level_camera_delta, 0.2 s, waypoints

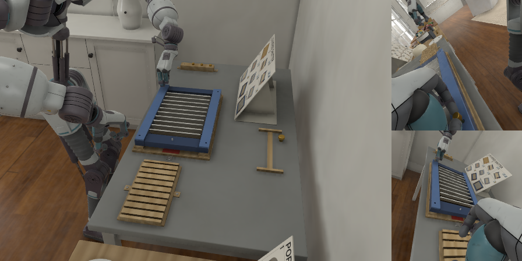R -271 745 934, 0 100 0, 61 0 79, 29, tips 24 24 134, 24 93 136, 9 55 93. L -149 869 1567, 1 100 -4, 18 4 98, 1, tips 25 -42 133, 27 -71 135, 9 -56 78. Base. Camera 1736, 0 59 81, 100 0 0

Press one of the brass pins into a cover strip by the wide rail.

R500500500500500500501t500500500i500501500m500500499 L500505500500500500499t501495498i501505498m500500500
